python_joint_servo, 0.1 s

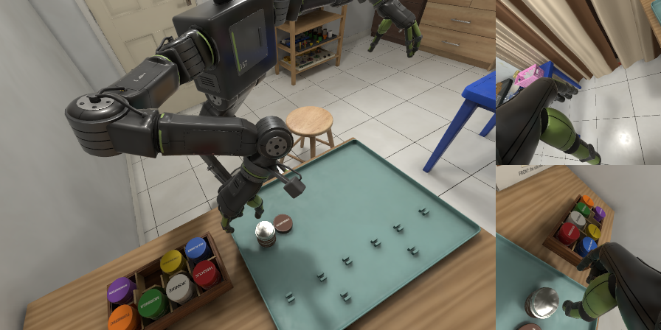R joints 107 65 -120 111 -102 108 -21, 373 -419 96, 0 0 -100, -42 -91 0, 36, tips 15 12 124, 15 82 126, 6 43 74, -10 40 66, -22 39 60. L joints 70 70 -53 127 66 -86 52, 438 280 209, 0 0 -100, -100 0 0, 96, tips 15 12 123, 21 -106 124, 4 -106 125, -13 -107 122, -28 -104 102. Torso joints 382. Base. Camera 607 -566 570, -52 45 -73, 77 62 -17
right.servo_j([1.862, 1.134, -2.095, 1.940, -1.778, 1.890, -0.369])
right.gripper.move(0.036)
right.move_thumb(0.015, 0.012, 0.124)
right.move_index(0.015, 0.082, 0.126)
right.move_middle(0.006, 0.043, 0.074)
right.move_ring(-0.010, 0.040, 0.066)
right.move_little(-0.022, 0.039, 0.060)
left.servo_j([1.220, 1.225, -0.920, 2.218, 1.151, -1.505, 0.901])
left.gripper.move(0.096)
left.move_thumb(0.015, 0.012, 0.123)
left.move_index(0.021, -0.106, 0.124)
left.move_middle(0.004, -0.106, 0.125)
left.move_ring(-0.013, -0.107, 0.122)
left.move_little(-0.028, -0.104, 0.102)
torso.move(0.382)
base.move(0.000, 0.000, 0.000)

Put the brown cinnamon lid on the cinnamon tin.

right.servo_j([1.813, 1.030, -2.054, 1.830, -1.651, 1.905, -0.210])
right.move_thumb(0.014, 0.012, 0.124)
right.move_middle(0.006, 0.044, 0.073)
right.move_little(-0.021, 0.039, 0.060)
left.servo_j([1.220, 1.226, -0.919, 2.218, 1.152, -1.504, 0.901])
